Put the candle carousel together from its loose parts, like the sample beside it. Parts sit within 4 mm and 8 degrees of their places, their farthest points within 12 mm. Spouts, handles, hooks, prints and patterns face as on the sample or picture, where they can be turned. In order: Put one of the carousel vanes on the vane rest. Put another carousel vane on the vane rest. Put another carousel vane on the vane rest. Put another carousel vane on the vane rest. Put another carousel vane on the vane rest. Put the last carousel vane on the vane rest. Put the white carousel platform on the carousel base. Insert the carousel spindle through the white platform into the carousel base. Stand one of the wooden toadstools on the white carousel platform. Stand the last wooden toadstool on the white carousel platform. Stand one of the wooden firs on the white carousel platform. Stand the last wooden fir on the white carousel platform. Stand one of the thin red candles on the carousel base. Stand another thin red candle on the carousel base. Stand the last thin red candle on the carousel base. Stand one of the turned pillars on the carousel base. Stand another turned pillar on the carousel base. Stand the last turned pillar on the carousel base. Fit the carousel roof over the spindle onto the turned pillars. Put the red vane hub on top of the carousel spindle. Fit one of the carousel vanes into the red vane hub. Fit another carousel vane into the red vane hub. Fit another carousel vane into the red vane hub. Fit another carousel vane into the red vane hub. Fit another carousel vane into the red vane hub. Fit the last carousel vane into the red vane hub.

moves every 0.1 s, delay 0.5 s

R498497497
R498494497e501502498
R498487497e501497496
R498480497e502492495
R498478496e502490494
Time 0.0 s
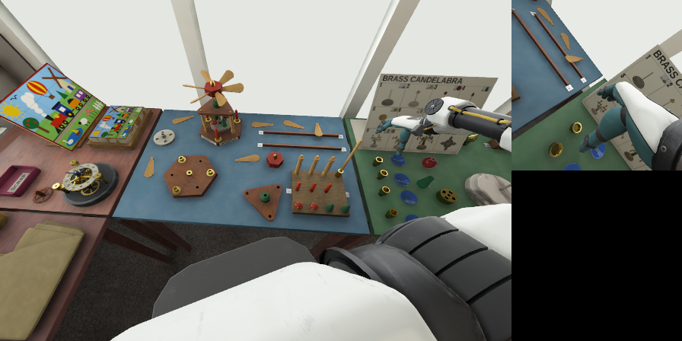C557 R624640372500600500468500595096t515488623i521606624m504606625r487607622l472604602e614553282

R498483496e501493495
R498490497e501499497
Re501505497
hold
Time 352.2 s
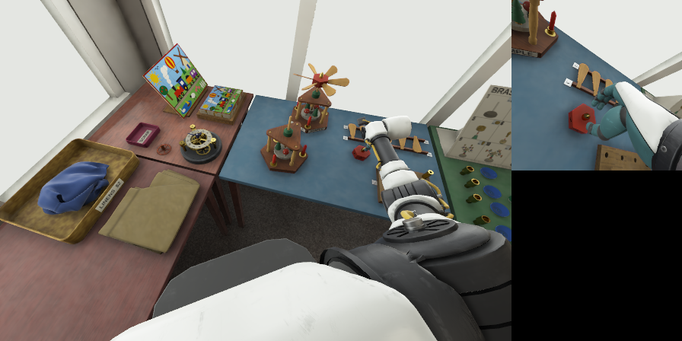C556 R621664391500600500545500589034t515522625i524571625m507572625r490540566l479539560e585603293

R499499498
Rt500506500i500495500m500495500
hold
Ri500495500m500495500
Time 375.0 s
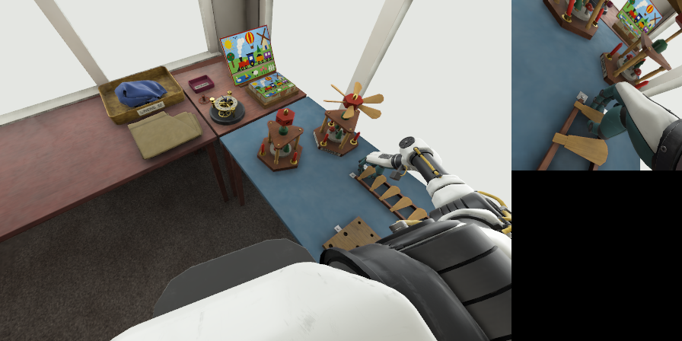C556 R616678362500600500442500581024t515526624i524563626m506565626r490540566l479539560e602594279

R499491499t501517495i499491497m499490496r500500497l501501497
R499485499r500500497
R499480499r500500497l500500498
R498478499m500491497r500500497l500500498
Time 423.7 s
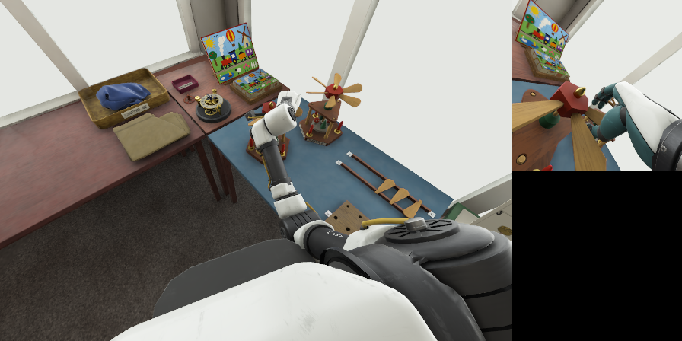C556 R528624400524586545513451586041t515519625i524574625m506575625r490541562l478540557e527624284

Rl501499501
hold
hold
hold
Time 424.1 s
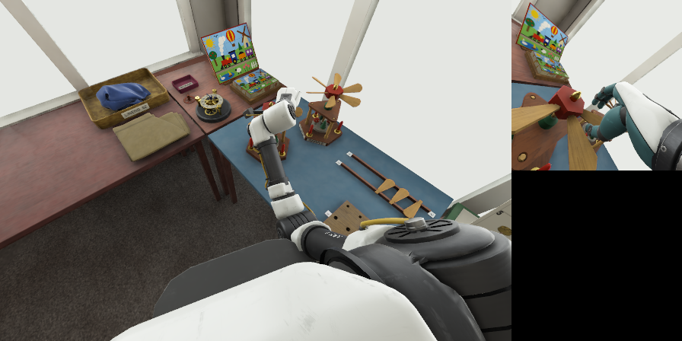C556 R526618397524586545513451586041t515519625i524574625m506575625r490541565l478540559e524624284

R516494494499497501500
R533491489497492501500
R544494485494489501500
R548500484492487501500
R546507486490487501500
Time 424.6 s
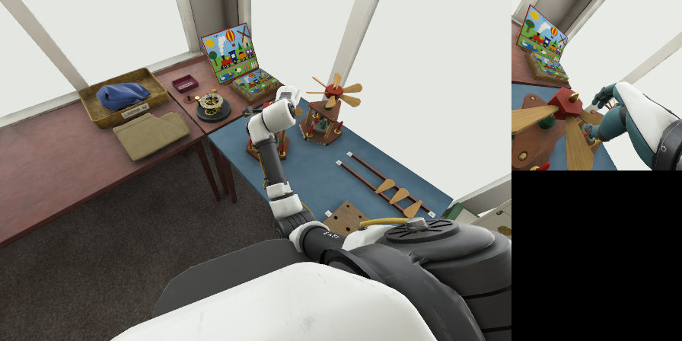C556 R526618396523586545513451586041t515519625i524574625m506575625r490541566l479539560e524624283

R543512488489487500500
R542516488488487500500
R542519489487487500500
R544521488486487500500
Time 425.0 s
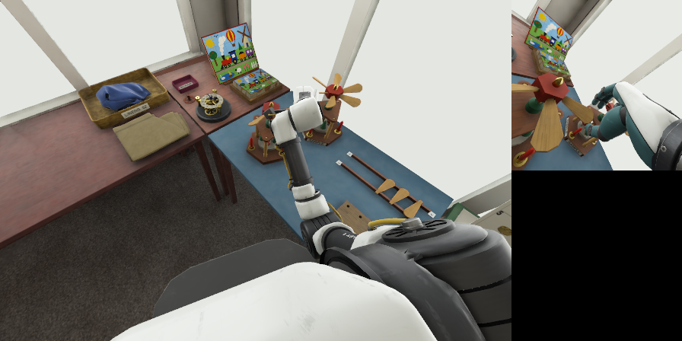C556 R543617391516590542501458591041t515519625i524574625m506575625r490541566l479539560e550625282

R544522487485488500500
R545523486486489500500
R544523486487490501500
R543523484489491501500
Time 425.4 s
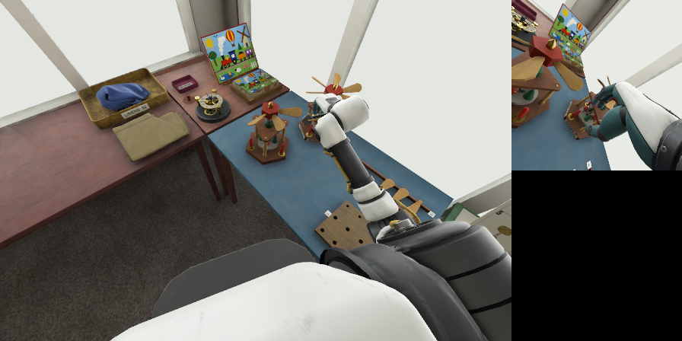C556 R559623386510595530485472595041t515519625i524574625m506575625r490541566l479539560e579616279

R542524483491492501500
R543525481492493501500
R542524479493494502500
R541523476495495502500
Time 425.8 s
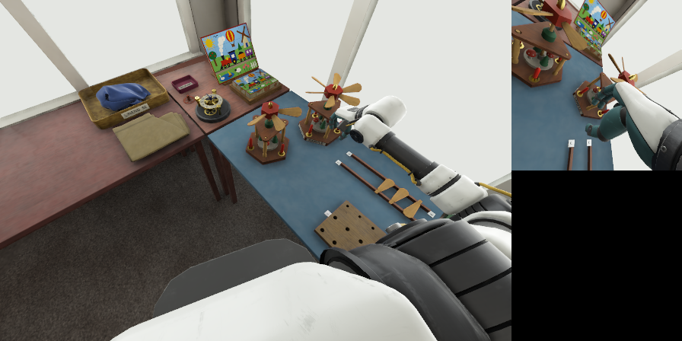C556 R578634380506599511468492594041t515519625i524574625m506575625r490541566l479539560e606589275

R539523474497495502500
R539522472498495501500
R537522470499496501500
R535522469501497501500
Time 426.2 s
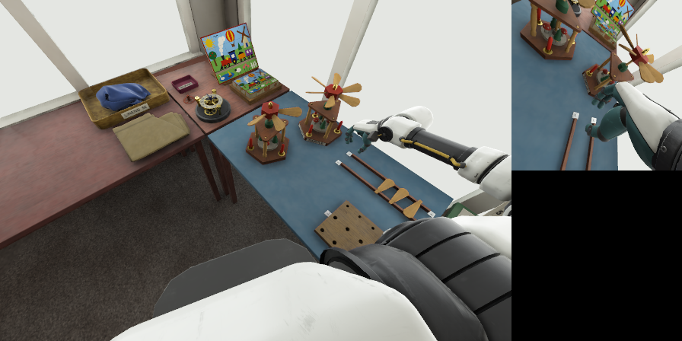C556 R597646372504600498457503590041t515519625i524574625m506575625r490541566l479539560e614569276

R532523469503497501500
R525520473503498501500
R517515479502499501500
R510510486502499500500
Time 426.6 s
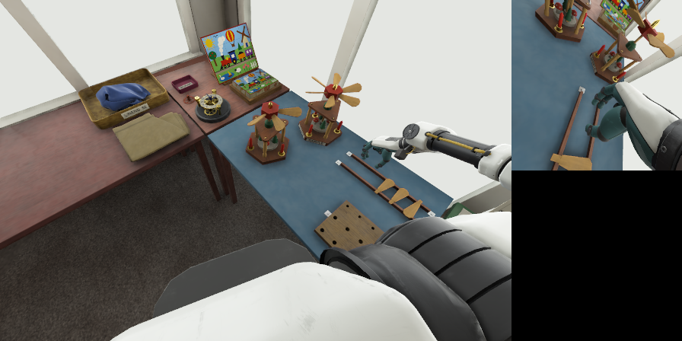C556 R616658359502600494451506587041t515519625i524574625m506575625r490541566l479539560e615564277

R505506491
R502502494
hold
hold
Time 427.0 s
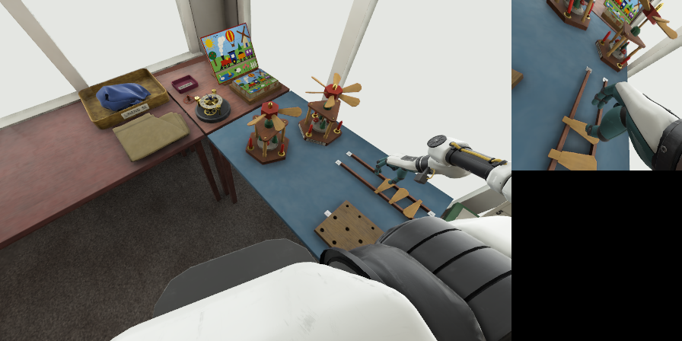C556 R627667350500600498448502586041t515519625i524574625m506575625r490541566l479539560e615568274

hold
hold
hold
R497497500
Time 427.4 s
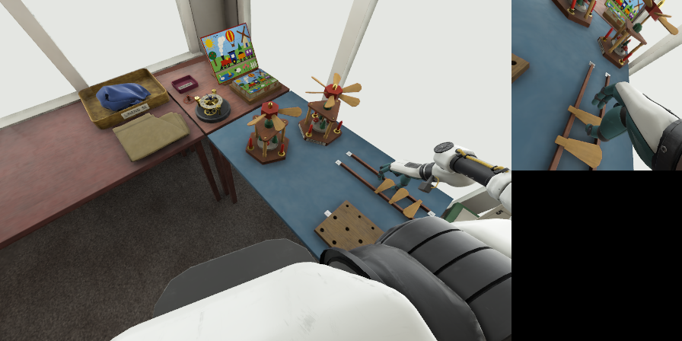C556 R630670346500600500448500585041t515519625i524574625m506575625r490541566l479539560e614572272

hold
R498497500
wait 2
R499507498501500500500
R499515497
R498517497
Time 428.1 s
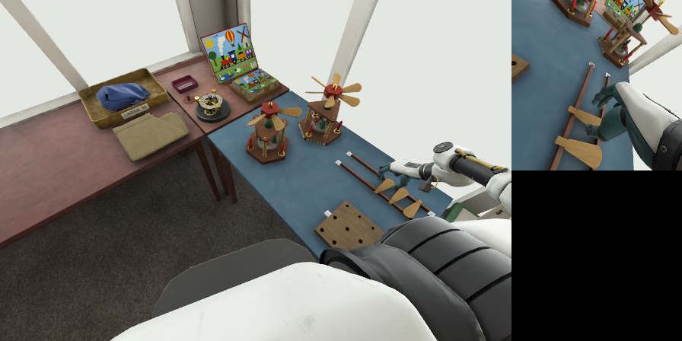C556 R630670347500600499448500585041t515519625i524574625m506575625r490541566l479539560e614572272

R498512499
R497506499500499500500
hold
hold
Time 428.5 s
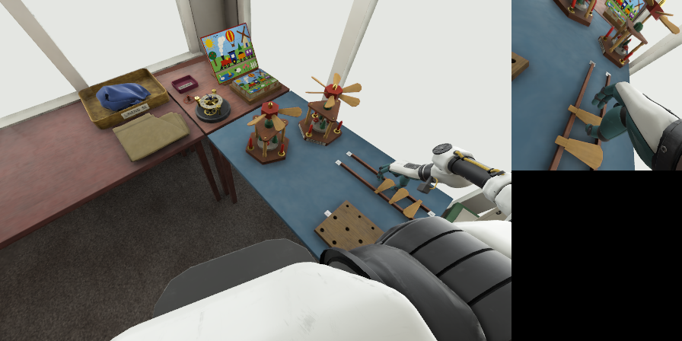C556 R630672346500600500448500585041t515519625i524574625m506575625r490541566l479539560e614574272

Rt500506500i500495500m500495500
hold
Rt500505500i500495500m500495500
Rt500505500i500495500m500495500
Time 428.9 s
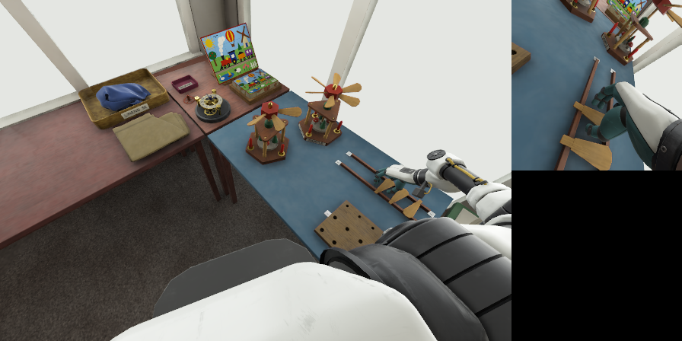C556 R629678346499600500447499585041t515519625i524574625m506575625r490541566l479539560e611582271

Rt500505500i500495500m500495500
Rt499505500i500495500m500495500
Rt499500500i500495500m500500501
Ri500495500m500501500
Rt500508498i499498499m500497499
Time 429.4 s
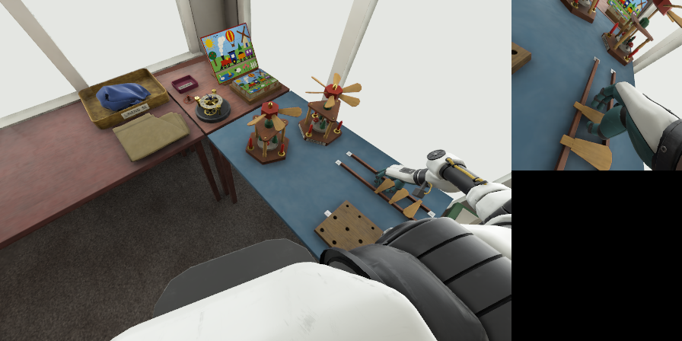C556 R630677346500600500447499585031t515524625i524570625m506570625r490541566l479539560e611582271

Rt502516496i499496498m500493497r500500497l500500498
Rt503521494i498494498m500491497l501500497
R499492500t502518495i499492498r500500497
R499485500m499491497r500500497l501501497
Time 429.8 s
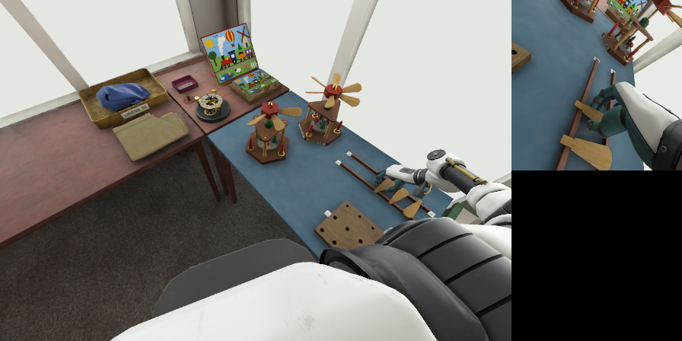C556 R630677346500600500447500585024t515527625i524564626m506566626r490541566l479539560e611582271

R498479499i499491497
R498478499r500500497l500500498
R498484499r500500497l500500498
R498493499
